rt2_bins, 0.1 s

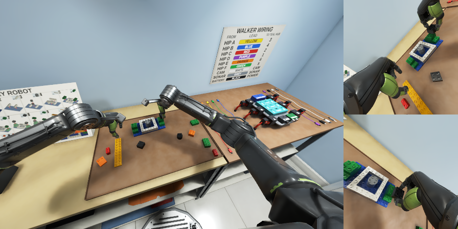R 598 -10 89, 0 -1 -100, 98 21 -1, 15, tips 15 26 124, 15 67 125, 7 45 62, -10 43 56, -22 42 51. L 480 203 115, 0 0 -100, -100 8 0, 27, tips 15 -18 124, 15 -76 126, 7 -44 74, -10 -40 64, -21 -39 59. Base. Camera 105 -7 547, 72 -9 -68, -12 -99 0

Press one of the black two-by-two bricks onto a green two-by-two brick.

0 129 130 125 128 128 129 255 128 128 128 128 128 128 128 128 128 128 128 128 128 128 128 127 129 128 128 128 127 184 128 128 128 128 128 128 128 128 128 128 128 129 128 128 128 128 128 128
